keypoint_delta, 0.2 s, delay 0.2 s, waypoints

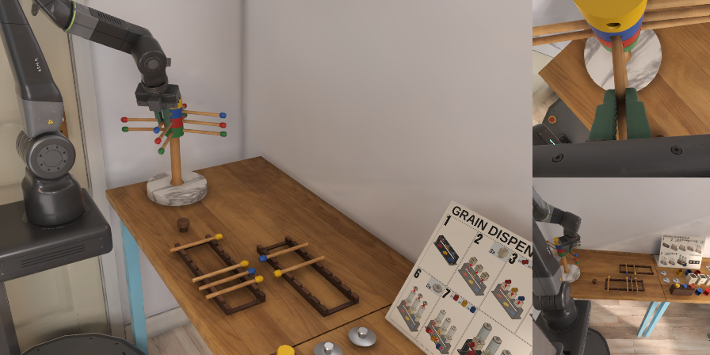R -278 525 1425, 4 91 40, 99 0 -11, 9. Camera 800, 1 44 90, 100 -2 0

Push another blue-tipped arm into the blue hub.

R500500506508500499492500501
